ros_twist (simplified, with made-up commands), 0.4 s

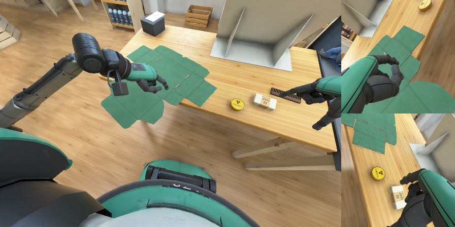R 401 -304 151, -1 -1 -100, 84 54 -2, 70, tips 15 -11 123, 16 104 124, 6 44 74, -10 40 66, -21 39 60. L 414 161 108, -1 4 -100, -70 71 4, 0, tips 33 -78 94, 29 -110 121, 5 -41 64, -10 -38 59, -22 -37 55. Base. Head 12 50. Camera 172 16 458, 43 13 -89, 20 -98 -5

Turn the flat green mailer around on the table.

right_twist: {linear: {x: 0.039, y: 0.191, z: -0.038}, angular: {x: -0.03, y: 0.03, z: 0.13}}
right_gripper: {position: 0.070}
right_thumb: {thumb_x: 0.001, thumb_y: 0.002, thumb_z: 0.003}
right_index: {index_x: -0.002, index_y: -0.001, index_z: 0.001}
right_middle: {middle_x: 0.000, middle_y: 0.000, middle_z: 0.000}
right_ring: {ring_x: 0.000, ring_y: 0.000, ring_z: 0.000}
right_little: {little_x: 0.000, little_y: 0.000, little_z: 0.000}
left_twist: {linear: {x: -0.085, y: 0.091, z: -0.037}, angular: {x: 0.15, y: 0.07, z: -0.51}}
left_gripper: {position: 0.000}
left_thumb: {thumb_x: -0.002, thumb_y: -0.001, thumb_z: 0.001}
left_index: {index_x: 0.000, index_y: 0.000, index_z: 0.000}
left_middle: {middle_x: 0.000, middle_y: 0.000, middle_z: 0.000}
left_ring: {ring_x: 0.000, ring_y: 0.000, ring_z: 0.000}
left_little: {little_x: 0.000, little_y: 0.000, little_z: 0.000}
cmd_vel: {linear: {x: 0.000, y: 0.000}, angular: {z: 0.000}}
head: {pan: 0.00, tilt: 0.00}
